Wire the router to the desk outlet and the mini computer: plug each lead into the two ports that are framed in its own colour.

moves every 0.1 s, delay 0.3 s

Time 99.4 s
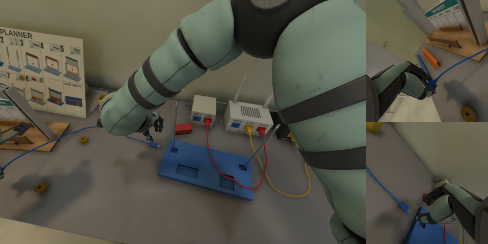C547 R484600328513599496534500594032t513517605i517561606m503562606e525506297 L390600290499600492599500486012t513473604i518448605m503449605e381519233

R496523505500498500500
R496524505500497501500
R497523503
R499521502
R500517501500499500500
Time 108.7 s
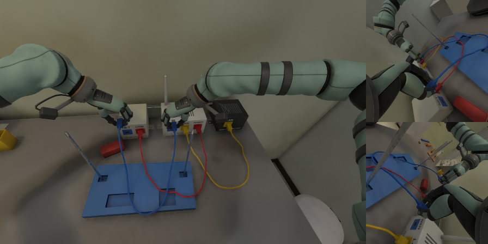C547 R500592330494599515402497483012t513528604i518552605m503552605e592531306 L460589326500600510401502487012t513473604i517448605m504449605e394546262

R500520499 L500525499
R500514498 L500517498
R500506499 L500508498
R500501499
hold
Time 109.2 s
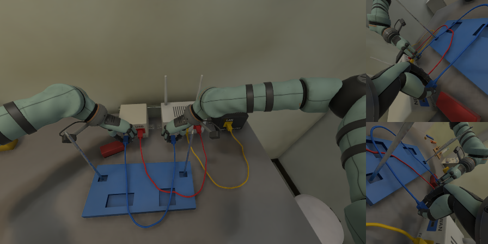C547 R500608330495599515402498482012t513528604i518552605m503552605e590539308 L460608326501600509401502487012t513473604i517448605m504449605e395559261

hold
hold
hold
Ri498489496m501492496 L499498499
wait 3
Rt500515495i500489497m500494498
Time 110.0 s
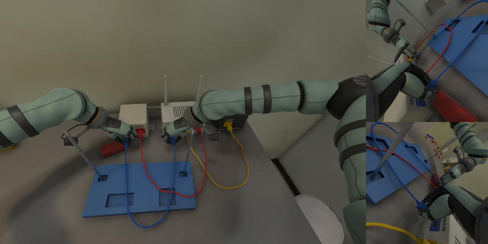C547 R500609330495599515402498482012t513528604i518552605m503552605e590540309 L460609326501600510401502487012t513473604i517448605m504449605e395560261

R499498503499498500500 L499499502
R499498511498495499500 L499499508500501501500
R498499514497494499500 L500498509
R498499512
R498498508500499500500
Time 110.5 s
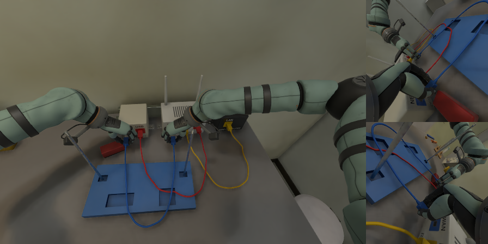C547 R500609330495599514402497481012t514528605i517552605m504552605e589540309 L459610326501600510401502487012t513473604i517448605m504449605e395560262

hold
R500498499
hold
L500499499
hold
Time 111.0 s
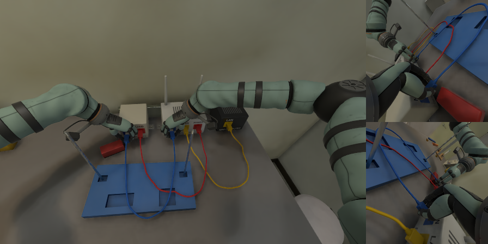C547 R499609336495599511403498475012t513528605i517552605m504552605e587544310 L459609329500600509401501488012t513473604i517448605m504449605e397560263

hold
L500498501
Rt499516494m500494497 L499498502500501500500
L499499503
L500499503
L500498503
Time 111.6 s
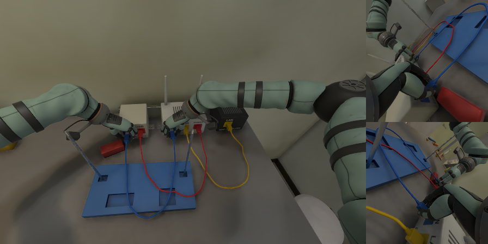C547 R499609336495599511403498476012t513528605i517552605m504552605e587544311 L459609330500600509401501488012t513473604i517448605m504449605e397560263

L499498504
L499499504
L499499504
L498498504
L498498505
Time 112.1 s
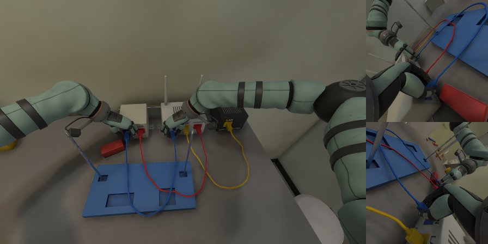C547 R499609336495599511403498476012t512528604i517552605m504552605e587544311 L459610332500600509401501489012t514473604i517448605m504449605e399561265

L499499505
L499499504
L499499503
L500499499
Rt502516494
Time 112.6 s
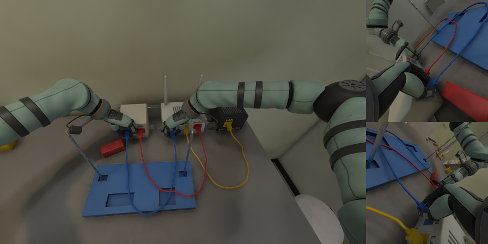C547 R499609336495599511403498476012t512528604i517552605m504552605e586544311 L458610334500600509401501489012t516473604i518448605m504449605e400561266

hold
Lt498486495i500509497m499506498
hold
hold
L500499498
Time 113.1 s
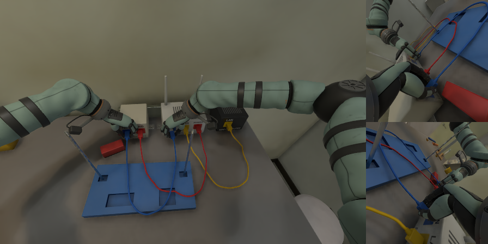C547 R499609336495599511403498476012t512528604i517552605m504552605e587544311 L459609334500600509401501489012t515473604i517448605m504449605e400561266

L500499496t497485495m501504498
hold
hold
hold
R500498499499503500500 Lt499493498i500504499m500503499
R500498499498506500500 Lt501500500i500500501m500501500
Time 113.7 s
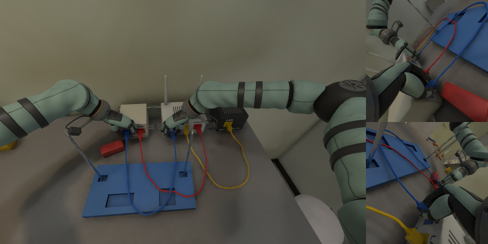C547 R499609336495599511403498476012t512528604i517552605m504552605e587544310 L458610333500600509401501489012t513473604i518448605m503448605e400561265

R500498498498505500500 Lt500501500i500499500m500499500
Lt500501500i500498500m500498500
Lt500501500i500498500m500497500
Lt500502500i500497500m500497500
Lt500505500i500496500m500495500
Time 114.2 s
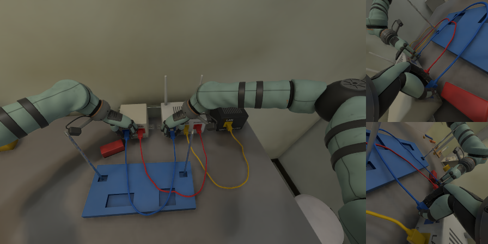C547 R499609336496599509402497482012t512528604i517552605m504552605e587543310 L459610333500600509401501489015t513475605i518447605m503448605e400561265

hold
hold
Li500499500
R500499501
R500499503500499501500
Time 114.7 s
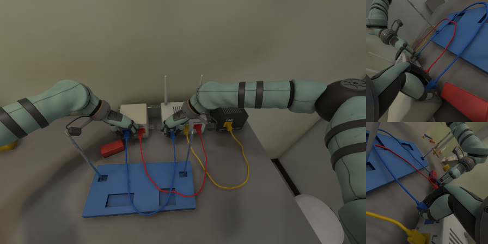C547 R499609336496599509402497482012t512528604i517552605m504552605e587543310 L459610333500600509401501489024t513479605i518443605m503442605e400561265

R499499503
R499499503
R500498503
R500498503
R499499504
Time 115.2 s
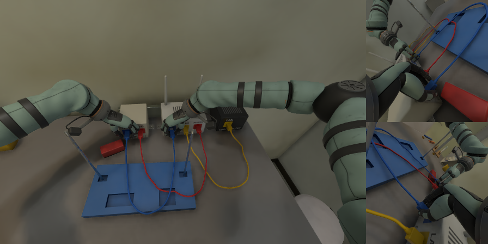C547 R499609337495599509402496481012t513528604i517552605m504552605e586544311 L459610333500600509401501489026t513480605i518442605m503441605e399561265

R499499505
R499499505
R499498506t499515495i500489496
R500498506
R501499499
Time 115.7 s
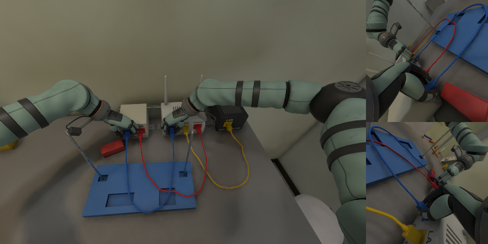C547 R498609340495599508402496481012t514528604i517552605m504552605e585545311 L459610333500600509401501489026t513480605i518442605m503441605e400561266

hold
hold
hold
Rt497515495m500495498
hold
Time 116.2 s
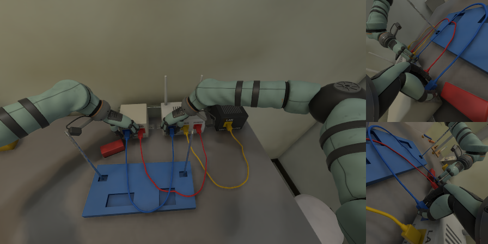C547 R498609340495599509402496481012t515528604i517552605m504552605e585545311 L459610333500600509401501489026t513480605i518442605m503441605e400561265

Rt498520493i499485494m500493498
Rt500528487i499480491m500490496
hold
R500499503t500528487i501479491
R500499506
R500499507
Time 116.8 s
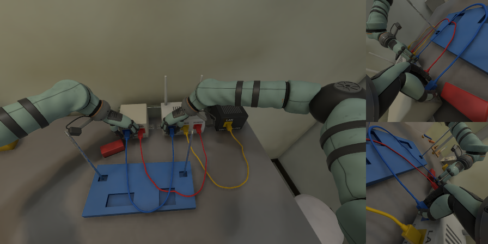C547 R498609339495599509402496481011t514529604i514552605m503552605e585545311 L459610333500600509401501489026t513480605i518442605m503441605e400561266

R500499508
R499499510t498528487
R499500510t502529485i502481492
R500499500500500500500
hold
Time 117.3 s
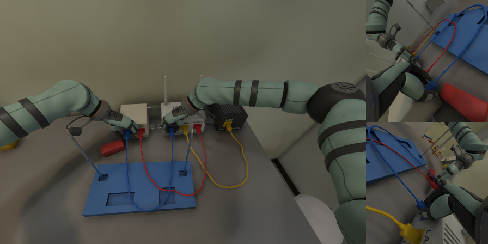C547 R498609342495600508402497480011t515529604i515552605m503552605e584546313 L458609333500600509401501489026t513480605i518442605m503441605e400561266

R500500499500501500500
Lm501500500
R500499499
hold
Rt501529487i494484493m500492497
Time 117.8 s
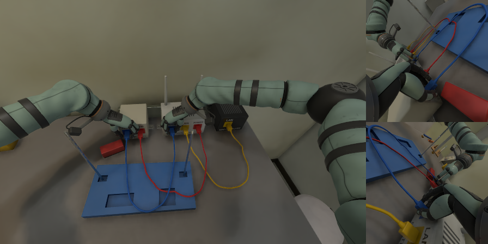C547 R498609341495599509402497481011t516527605i523550605m504551604e585546312 L458610333500600509401501489026t513480605i518442605m503442605e400561265

R500499498501500500500t501526489i494486494m500493497
R500499496t501524490i495487494
Rt501522491i497488495m500494497
Rt502521492i498488496m501494498
Rt502520493i499489496
Rt502519493
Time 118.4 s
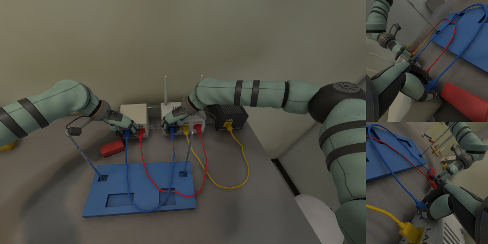C547 R498609341495599510402497481011t515528604i518551605m503552605e585545311 L459610333500600509401501489026t513480605i518442605m504442605e400561265

Rt501515495i500491497m500495498
Rt500506498i500496499m500498499
Rt500499500i500501500m500501500
Rt500499500i500501500m500501500
Rt500499500i500502500m500502500
Rt500498500i500502500m500502500
Rt500494500i500505500m500505500
Rt499493500i500505500m500505500
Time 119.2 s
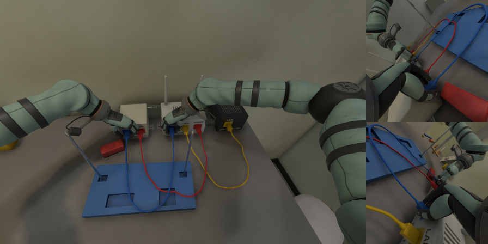C547 R498609340495599509402497481016t515526605i517554605m504554605e585545311 L459610333500600509401501489026t513480605i518442605m504442605e400561265

hold
Rt499498500
hold
Rt499500500i501500500
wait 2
R501497498 L500497499
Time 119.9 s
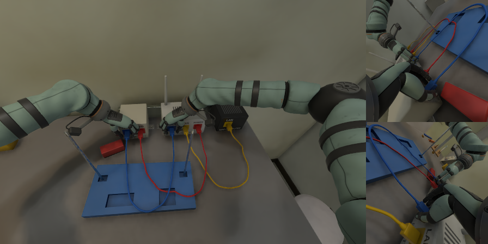C547 R498609340495599509402497481028t513519605i518560605m504559605e585545311 L459610333500600509401501489026t513480605i518442605m504442605e400561265

R501487497 L500487498
R500475496 L500475496
R500463493 L501464494
R501455491 L501455492
R502453489e503475495 L501453491
R502455487 L501455491
R501460488 L501460492
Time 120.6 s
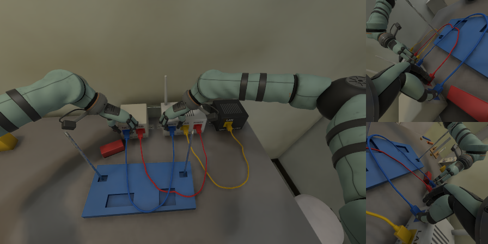C547 R498600339495599510402497481028t513519605i518560605m504559605e587540310 L459600332500600509401501489026t513480605i518442605m504442605e398556265

R501466490 L501466493
R501473492 L501473494
R501480493 L501480495e501487500
R501488496 L500489497
L500495498
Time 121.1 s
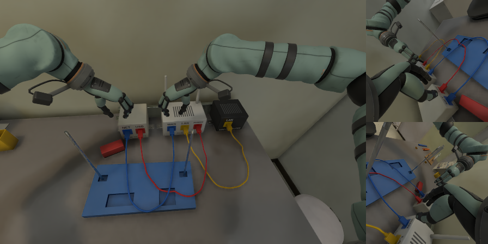C547 R499577333495599510402497481028t513519605i518560605m504559605e591528306 L459577328500600510401501489026t513480605i518442605m504442605e396543264

hold
L500499499
hold
hold
L500499498
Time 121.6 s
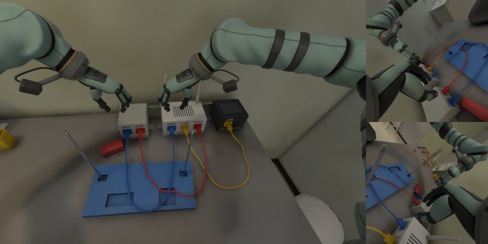C547 R500572332495599509402497481028t513519605i518560605m504559605e591526305 L460572326500600509401501489026t513480605i518442605m504442605e396539263

hold
hold
hold
hold
hold
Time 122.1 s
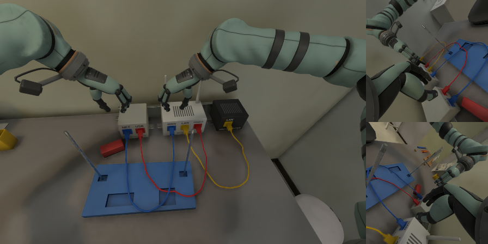C547 R500572332495599509402497481028t513519605i518560605m504559605e591526305 L460572326500600509401501489026t513480605i518442605m504442605e396539263

hold
hold
hold
hold
hold
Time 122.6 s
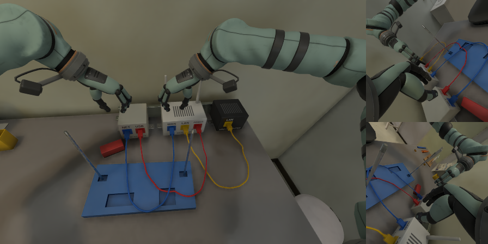C547 R500572332495599509402497481028t513519605i518560605m504559605e591526305 L460572326500600509401501489026t513480605i518442605m504442605e396539263

done
